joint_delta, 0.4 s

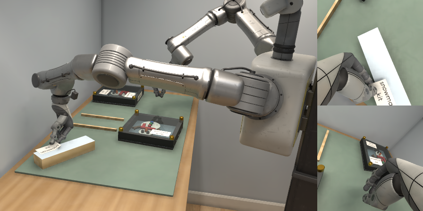R joints 114 64 -125 109 -114 47 -87, 620 -255 120, 0 0 -100, 97 -22 -1, 5, tips 17 40 134, 25 61 135, 7 62 136, -11 43 72. L joints 93 40 -121 44 -56 68 103, 743 325 58, 0 71 -71, -1 71 71, 0, tips 18 -44 133, 18 -58 134, 7 -48 69, -11 -45 61. Torso joints 653. Base. Camera -94 1113 635, 43 -83 -35, -87 -48 6

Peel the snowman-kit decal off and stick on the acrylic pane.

R500500500500500500500501t500500500i500500500m500500500r500500500 L508507502503500508497500t500495498i500504499m500500500r500499500 B500500500
